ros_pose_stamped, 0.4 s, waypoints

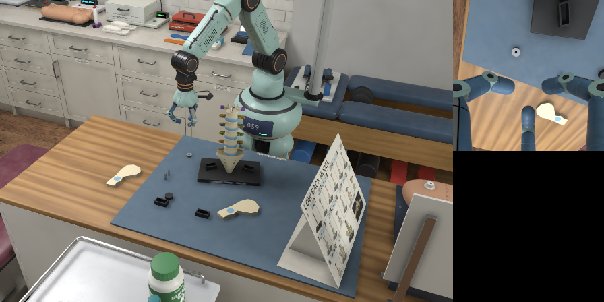R 470 -183 191, -1 0 -100, 99 -10 -1, 37, tips 0 -27 133, 23 13 133, -23 13 132. Base. Camera 1756 451 1054, -77 -28 -57, -36 93 3
pose: {position: {x: 0.4705, y: -0.1829, z: 0.1907}, orientation: {x: -0.742, y: -0.670, z: 0.002, w: 0.002}}
gripper: {position: 0.0373}
thumb: {thumb_x: 0.0000, thumb_y: -0.0271, thumb_z: 0.1325}
index: {index_x: 0.0230, index_y: 0.0130, index_z: 0.1327}
middle: {middle_x: -0.0230, middle_y: 0.0129, middle_z: 0.1323}
base: {forward: 0.0000, left: 0.0000, turn_left: 0.000}

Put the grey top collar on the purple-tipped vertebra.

pose: {position: {x: 0.4354, y: -0.1905, z: 0.0356}, orientation: {x: -0.795, y: -0.606, z: 0.000, w: -0.002}}
gripper: {position: 0.0372}
thumb: {thumb_x: 0.0000, thumb_y: -0.0269, thumb_z: 0.1329}
index: {index_x: 0.0228, index_y: 0.0137, index_z: 0.1327}
middle: {middle_x: -0.0230, middle_y: 0.0128, middle_z: 0.1324}
base: {forward: 0.0000, left: 0.0002, turn_left: 0.000}
